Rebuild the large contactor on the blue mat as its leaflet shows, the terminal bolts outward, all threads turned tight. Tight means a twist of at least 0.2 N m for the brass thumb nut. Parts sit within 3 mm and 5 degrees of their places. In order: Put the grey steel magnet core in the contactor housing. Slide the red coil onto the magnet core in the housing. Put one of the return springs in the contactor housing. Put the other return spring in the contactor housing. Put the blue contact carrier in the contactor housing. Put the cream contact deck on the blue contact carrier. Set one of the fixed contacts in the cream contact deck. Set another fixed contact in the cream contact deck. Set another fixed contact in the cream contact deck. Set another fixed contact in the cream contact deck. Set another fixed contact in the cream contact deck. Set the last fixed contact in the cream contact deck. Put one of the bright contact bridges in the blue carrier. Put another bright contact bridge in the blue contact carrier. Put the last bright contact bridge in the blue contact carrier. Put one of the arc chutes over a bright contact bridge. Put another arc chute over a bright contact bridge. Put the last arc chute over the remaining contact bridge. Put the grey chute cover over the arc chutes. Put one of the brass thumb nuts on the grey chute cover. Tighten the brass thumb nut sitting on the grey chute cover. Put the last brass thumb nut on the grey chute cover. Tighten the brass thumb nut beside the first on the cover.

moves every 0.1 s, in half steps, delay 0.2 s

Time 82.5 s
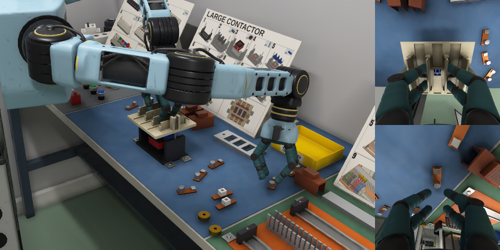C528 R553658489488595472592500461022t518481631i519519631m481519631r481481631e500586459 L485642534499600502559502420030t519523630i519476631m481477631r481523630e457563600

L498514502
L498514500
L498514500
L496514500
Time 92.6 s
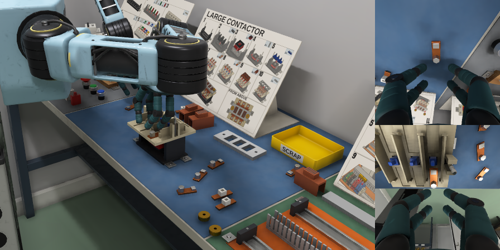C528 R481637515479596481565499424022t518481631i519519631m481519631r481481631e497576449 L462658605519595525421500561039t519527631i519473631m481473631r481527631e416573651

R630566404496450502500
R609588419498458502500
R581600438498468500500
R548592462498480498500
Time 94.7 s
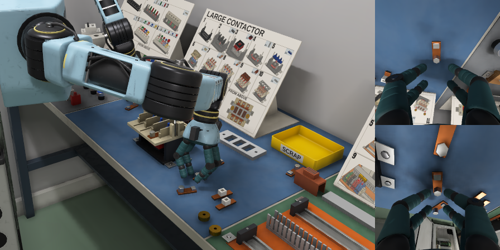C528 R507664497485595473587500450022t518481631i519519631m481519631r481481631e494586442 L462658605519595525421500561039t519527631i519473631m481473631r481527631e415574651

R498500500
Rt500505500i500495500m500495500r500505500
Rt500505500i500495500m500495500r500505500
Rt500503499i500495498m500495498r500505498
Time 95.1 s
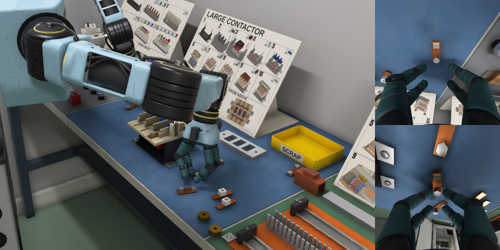C528 R507664497485595474587500450015t518485631i519516631m481515631r481485631e493586442 L462658605519595525421500561039t519527631i519473631m481473631r481527631e415574651

Rt500509496i500486494m500487494r500513494
Rt500514493i500478489m500479489r500521489
R498496500i500478489
R498484500
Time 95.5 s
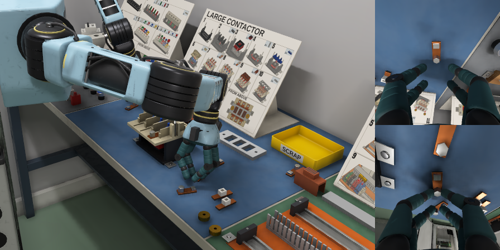C528 R507664497485595473587500450008t518488630i519512630m481507628r481493628e494586442 L462658605519595525421500561039t519527631i519473631m481473631r481527631e415574651

R498464500m500486493r500514493
R494428503500502500500
R487392508500504498500i500479490e493458491
R474364517500508496500
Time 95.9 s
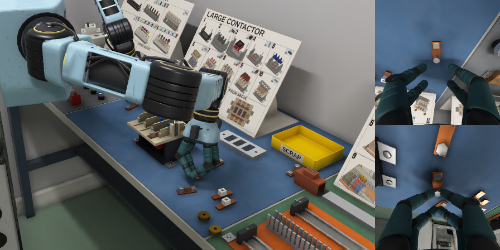C528 R507661497485595474587500450007t518489630i519512630m481505628r481494628e493584442 L462658605519595525421500561039t519527631i519473631m481473631r481527631e415574651

R455352531499512494500i500480490m500487493
R431360550501520492500r500513493
R408378569501528490500t500512495
R385410584501536488500e525456557
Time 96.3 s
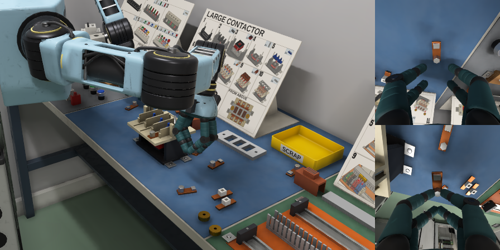C528 R503641500486596475584498446007t518489630i519512630m481505628r481495628e492577441 L462658605519595525421500561039t519527631i519473631m481473631r481527631e415574651

R372444596500542486500e532458585
R368490596500542484500e536472600
R376532591498540486500e536488615
R402568570499530490500
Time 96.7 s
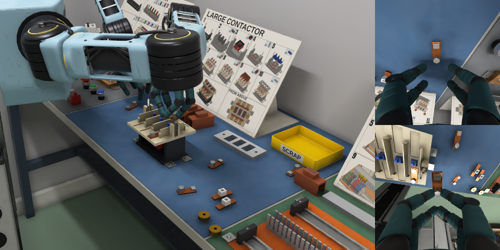C528 R487628513489597478573492432007t518489630i519512630m481505628r481494628e497570451 L462658605519595525421500561039t519527631i519473631m481473631r481527631e416574651

R433586546501522494500
R463582525502512498500
R481566508t500511495i500481491m500488494r500512494
R492542501
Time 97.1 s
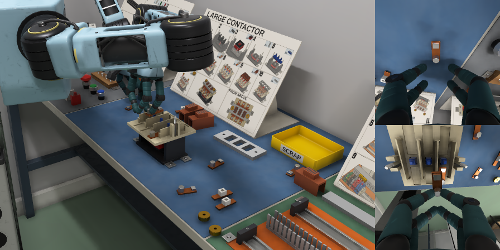C528 R473637524492597478560487421007t518489630i519512630m481505628r481494628e501573465 L462658605519595525421500561039t519527631i519473631m481473631r481527631e416574651

hold
hold
R498502500
hold
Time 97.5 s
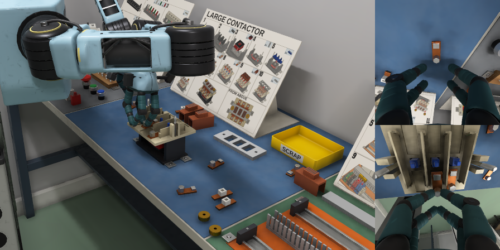C528 R471644525491597478559487420007t518489630i519512630m481506628r481494628e501575466 L462658605519595525421500561039t519527631i519473631m481473631r481527631e416574651

hold
R498500498
R498502498502502498500
R498506500502506498500
R498508500
R498510500500504498500
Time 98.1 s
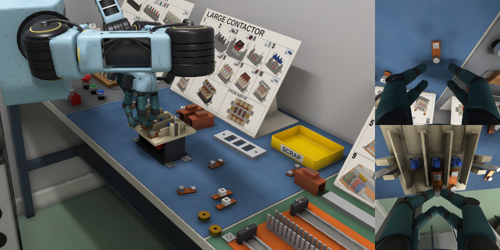C528 R471644525492597479559488420007t518489630i519512630m481506628r481494628e501575466 L462658605519595525421500561039t519527631i519473631m481473631r481527631e415574651

R498508498
R498506498
R496504498
R494502499
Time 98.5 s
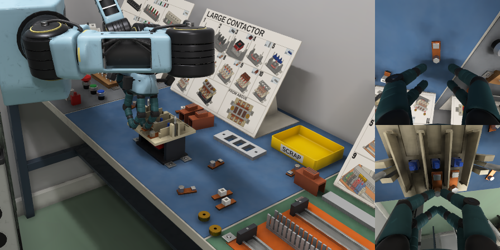C528 R471646525492597479557487419007t518489630i519512630m481506628r481494628e501576467 L462658605519595525421500561039t519527631i519473631m481473631r481527631e415574651

R492502499
R494500497500500502500
R498500496501500510500
R502500498502500520500
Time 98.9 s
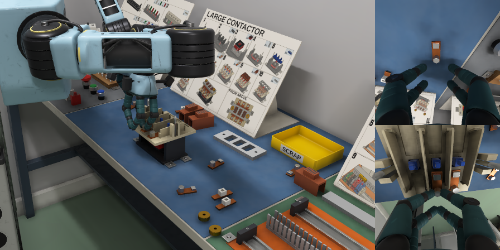C528 R470646525492597479557487419007t518489630i519512630m481506628r481494628e501576467 L462658605519595525421500561039t519527631i519473631m481473631r481527631e416574651

R506502497503500528500
R508502497504500530500
R506500497504500520500
R504500498505500507500
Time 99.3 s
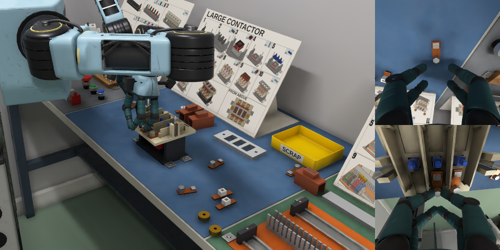C528 R471647525482596480558494419007t518489630i519512630m481506628r481494628e501579463 L462658605519595525421500561039t519527631i519473631m481473631r481527631e415574651

hold
hold
hold
Rt500509496i500485493m500491495r500510495
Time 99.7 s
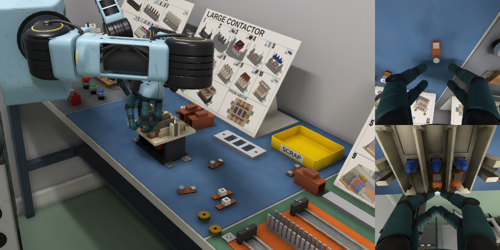C528 R471647525477596482558499418007t518489630i519512630m481506628r481494628e501579461 L462658605519595525421500561039t519527631i519473631m481473631r481527631e415574651

Rt500503499i500495498m500497499r500503499
Rt500499500i500501500m500501500r500499500
Rt500498500i500502500m500502500r500498500
hold
hold
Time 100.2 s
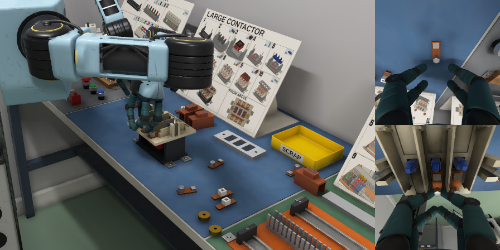C528 R471647525477596482558499418011t518487630i519514631m481507629r481493629e501579461 L462658605519595525421500561039t519527631i519473631m481473631r481527631e415574651

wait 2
R498496498
R498486498
R498470498
R502442498
R513418494m500503501r500497501
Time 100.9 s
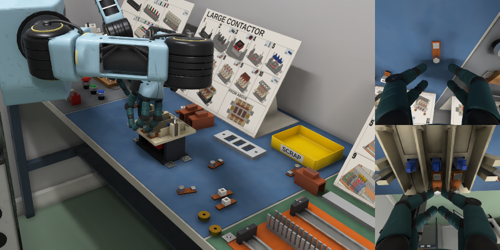C528 R471646525477596482558499418012t518486630i519514630m481508628r481492628e501579461 L462658605519595525421500561039t519527631i519473631m481473631r481527631e415574651

R546404484500496500500t500499501i500501501m500505502r500494502
R584408474500492502500m500506502r500493502e485462461
R621440464500490502500t500498501m500505502e485476457
R644478457500488502500i500501500m500504501
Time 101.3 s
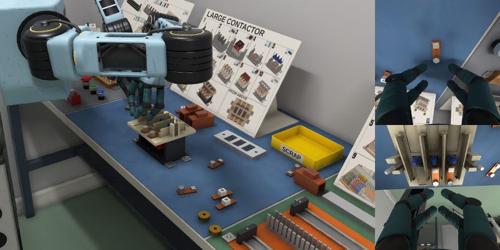C528 R475634524477596482558499419013t518486630i519515631m481511629r481489629e499573457 L462658605519595525421500561039t519527631i519473631m481473631r481527631e415574651

R653520452498488502500r500498501
R651552452498488502500
R634586456498488500500
R610612463
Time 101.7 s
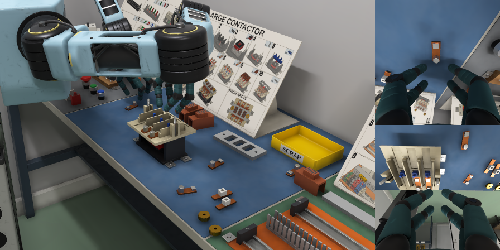C528 R497630518476595481563500422015t518484631i519516631m481515631r481485631e498574452 L462658605519595525421500561039t519527631i519473631m481473631r481527631e415574651

R577622473500492498500
R548618482
R525596489
R511572493
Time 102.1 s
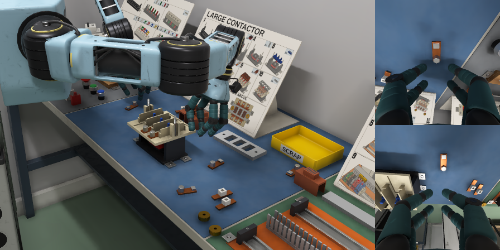C528 R514646513476595480567501425016t518484631i519516631m481516631r481484631e499581454 L462658605519595525421500561039t519527631i519473631m481473631r481527631e415574651

R504544496
hold
hold
hold
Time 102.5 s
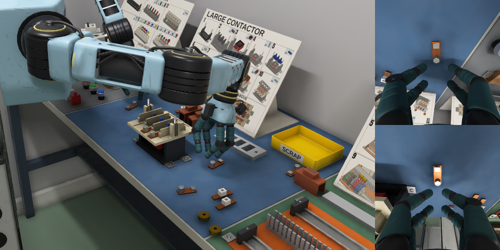C528 R516657512477595479567500426016t518484631i519516631m481516631r481484631e499585455 L462658605519595525421500561039t519527631i519473631m481473631r481527631e415574651

hold
hold
R498504500t501497500i500503500m500504500r500497500
R498512500
R498520500500498500500r500497500
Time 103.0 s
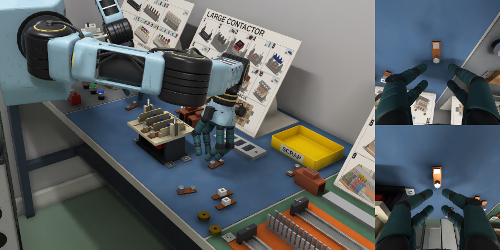C528 R516658512477595480567500426017t518484631i519516631m481516631r481484631e499585455 L462658605519595525421500561039t519527631i519473631m481473631r481527631e415574651

R498526500498498500500t500499500e504506514
R498528498e504506514
R498524498
R498516498
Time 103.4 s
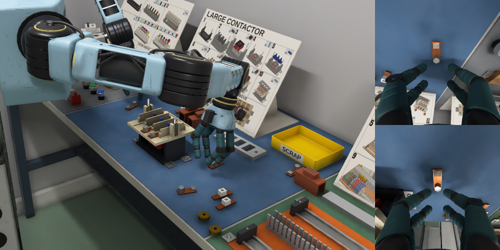C528 R516662512477595479568500427021t519481631i519519631m481519631r481481631e499586456 L462658605519595525421500561039t519527631i519473631m481473631r481527631e415574651

hold
hold
hold
hold
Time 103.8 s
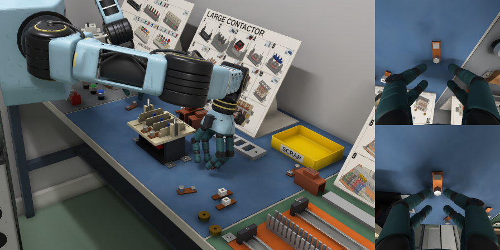C528 R516664512477595479568500427021t519481631i519519631m481519631r481481631e499587457 L462658605519595525421500561039t519527631i519473631m481473631r481527631e415574651

R498500500t500505500i500495500m500496500r500505500
hold
Rt500505500i500495500m500496500r500505500
Rt500504500i500495500m500496500r500505500
Rt500503500m500496500
Rt500501500i500499500m500496500
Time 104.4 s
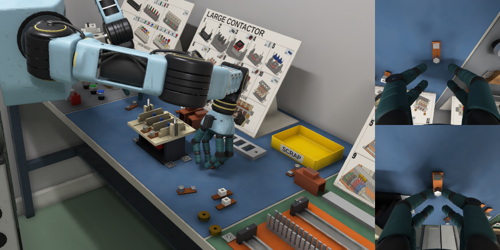C528 R516664512477595479568500427012t519486631i519514631m481516631r481486631e499587457 L462658605519595525421500561039t519527631i519473631m481473631r481527631e415574651

Rt500507497i500490496m500492497r500509496
R500498498t500512494i500481491m500485493r500516492
R498482498t500512494i500481491m500486493r500516492
R498460498t500511495i500483492m500491495r500510495
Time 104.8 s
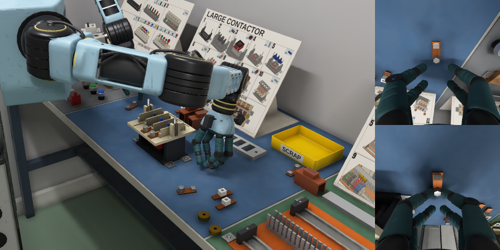C528 R516664512477595479568500427009t519488631i519513631m481510630r481492630e499587457 L462658605519595525421500561039t519527631i519473631m481473631r481527631e415574651

R494420501t500510497i500484493m500492497r500508497
R486382504
R471352509502500498500
R452340518500502496500t500509497i500485494m500493497r500507497
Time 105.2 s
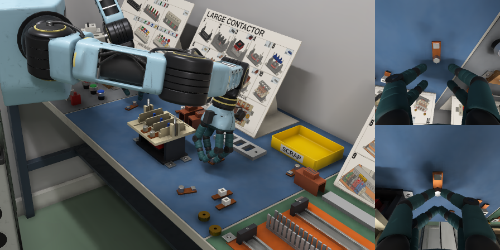C528 R516657512478595479568500427007t519489631i519512631m481507628r481495628e499583455 L462658605519595525421500561039t519527631i519473631m481473631r481527631e415574651

R417354530499504492500t500507497i500487495m500496498r500504498e496440496
R384382542499506490500t500506498i500490496m500498499r500502499e497442508
R355434553499508488500t500504498i500491497m500500499r500500499e504458530
R338480560496510486500i500493497m500501500r500499500
